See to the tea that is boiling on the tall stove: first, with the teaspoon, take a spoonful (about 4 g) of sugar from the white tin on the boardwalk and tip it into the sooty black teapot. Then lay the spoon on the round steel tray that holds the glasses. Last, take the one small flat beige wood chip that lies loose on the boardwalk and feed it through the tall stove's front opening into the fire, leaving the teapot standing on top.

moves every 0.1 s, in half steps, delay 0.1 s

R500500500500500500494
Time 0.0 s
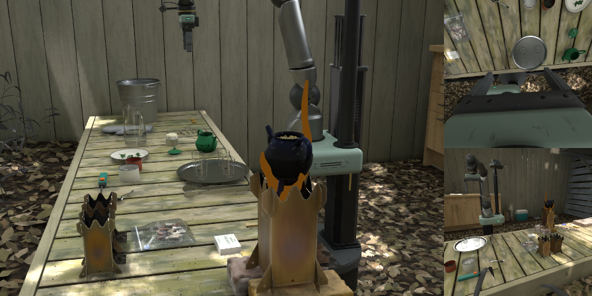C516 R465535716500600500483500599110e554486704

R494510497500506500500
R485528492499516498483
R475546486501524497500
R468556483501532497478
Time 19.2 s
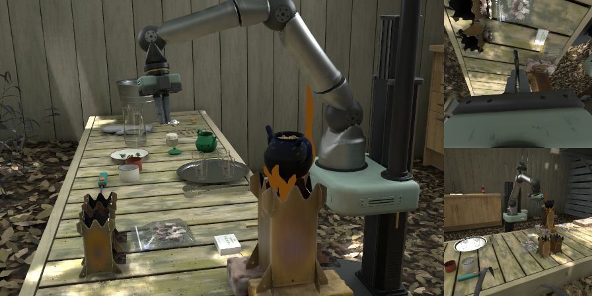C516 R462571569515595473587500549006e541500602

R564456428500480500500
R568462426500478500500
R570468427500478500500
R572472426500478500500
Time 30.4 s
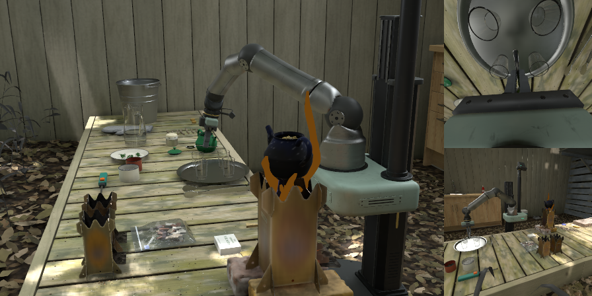C516 R478638742479598496518500402006e525539672

hold
R501518497
R501540497
R499562498502500499500
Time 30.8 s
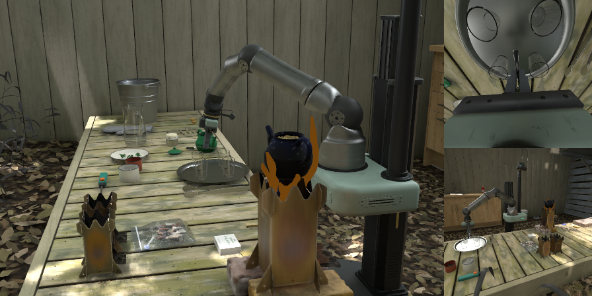C516 R478643742479598496518499402006e524541673

R500570500502500499500
R500572500
R500566500
R500556500
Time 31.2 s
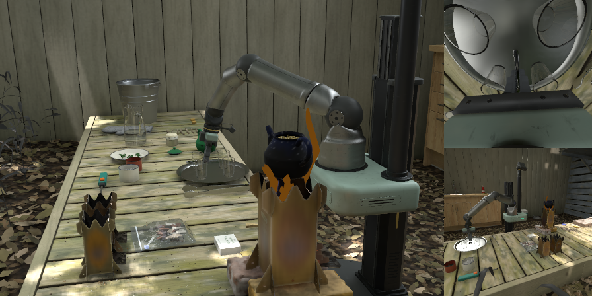C516 R478656742480598496518500402006e522548675

R500542500
R500534500
R500528500
R500518500
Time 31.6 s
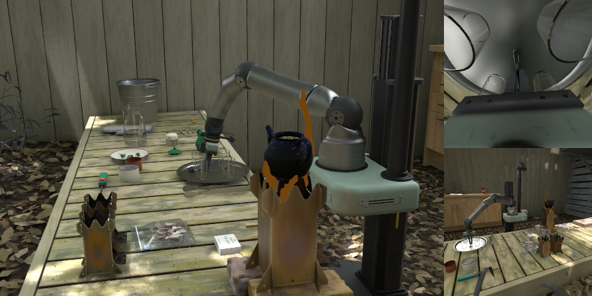C516 R478666742480598496518500402006e522555677

R500504500500500500514
hold
hold
hold
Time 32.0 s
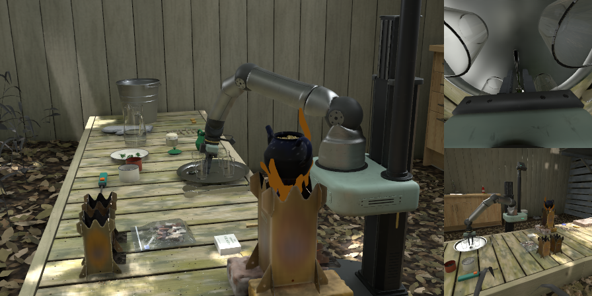C516 R478667742480598496518500402020e521556678

hold
hold
hold
hold
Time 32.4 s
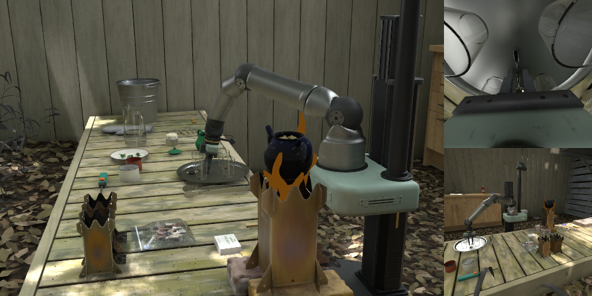C516 R478667742480598496518500402020e521556678

R501476502
R503448501
R504420500
R506406499
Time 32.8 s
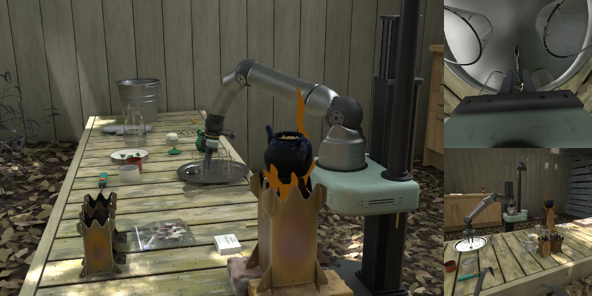C516 R478659742480598496518500402020e522552677

R511400490499500498500
R515410472500500496505
R522446439502502490500
R530482410503504485504
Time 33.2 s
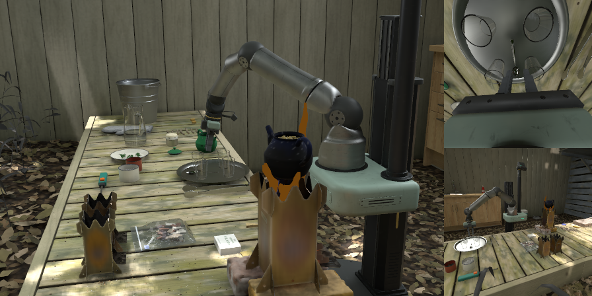C516 R482639735483598497517500401025e524533667

R532500397501504481500
R534502397501504481503
R534502397501504481500
R533502395501504481503
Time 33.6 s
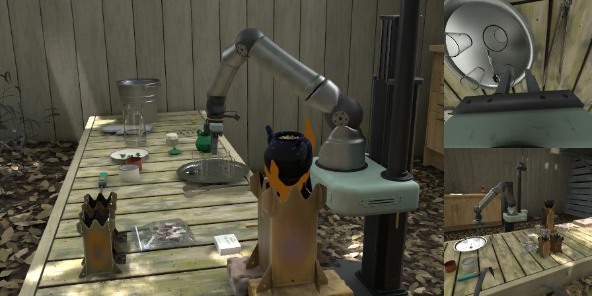C516 R489638712496600499514500401031e522523649

R534504397503506480500
R533502395503506480500
R533502395501504481500
R534502397501504481504
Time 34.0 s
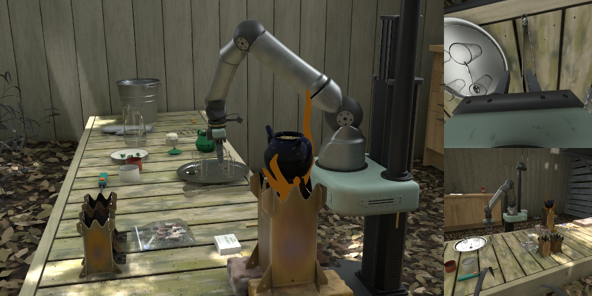C516 R495639692508600501510500401034e520519635

R534502397501504481500
R533500395500504482500
R533500395500504482500
R534500397501504481500
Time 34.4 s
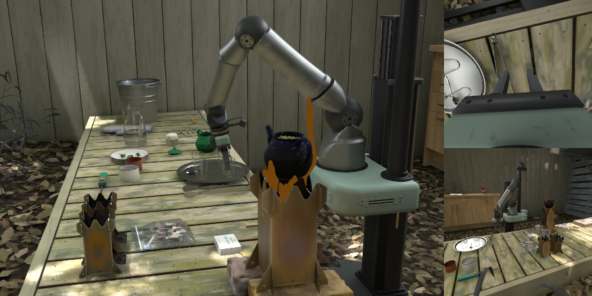C516 R503639669521598501507500400038e521515617

R533500395501504481500
R532500397500506482503
R532500397500506482500
R531500396500504482500
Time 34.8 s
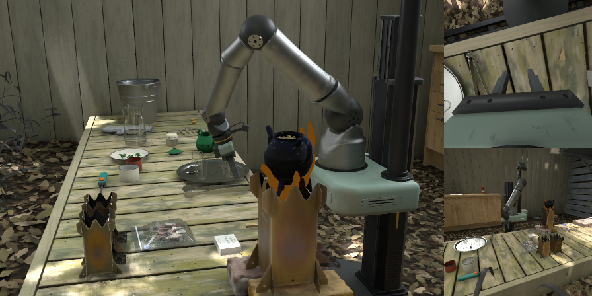C516 R510639646534594501503500400041e524515600

R533500395500504482500
R534502397500504482500
R532512397500504482500
R530528406501504484500
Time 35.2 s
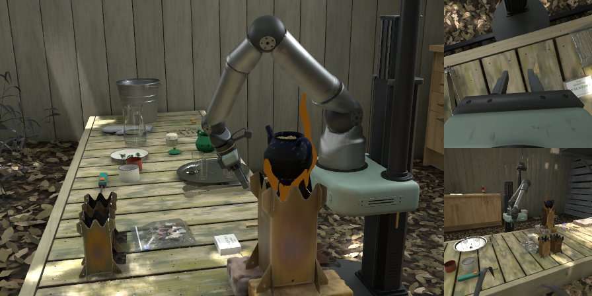C516 R518640620547588500500500400041e530516583

R521556433499504489500
R513578460498502492500
R504572482
R500550496
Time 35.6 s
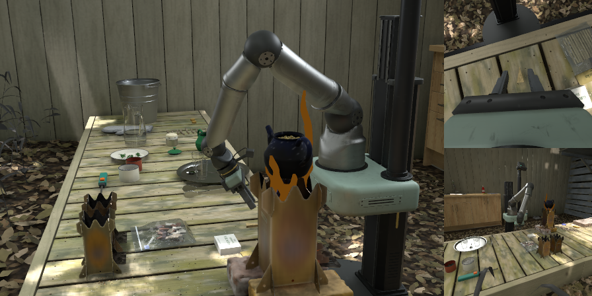C516 R521654610554584499499500400041e524527576

R500526500
hold
hold
hold
